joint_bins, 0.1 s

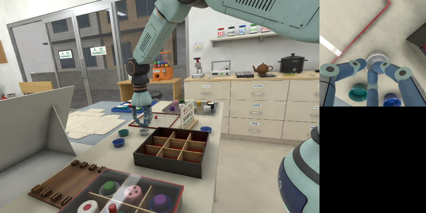R joints 20 49 77 3 49 -128, 549 -212 46, -1 0 -100, -27 96 1, 10, tips 0 -21 146, 7 4 147, -8 4 147. Torso joints 290. Base. Camera 206 392 320, 38 -88 -27, -92 -38 -7

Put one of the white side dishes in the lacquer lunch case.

128 130 128 128 126 128 16 128 128 128 128 128 128 128 128 128 128 128 128 128
